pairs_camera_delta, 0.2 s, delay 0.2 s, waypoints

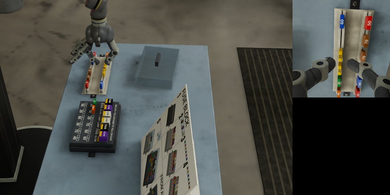R -184 -156 1868, 0 77 63, -100 -3 4, 20, tips 0 -23 176, 30 122 159, 0 21 178, -30 125 157. Camera 2027, 0 -77 -64

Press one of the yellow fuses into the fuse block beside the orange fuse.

position x=+2 y=+32 z=+38 rotation rx=+0.8 ry=+0.0 rz=-0.2 grip=+1 thumb thumb_x=+0 thumb_y=+0 thumb_z=+0 index index_x=+0 index_y=+4 index_z=-4 middle middle_x=+0 middle_y=+0 middle_z=+0 ring ring_x=+0 ring_y=+0 ring_z=+0
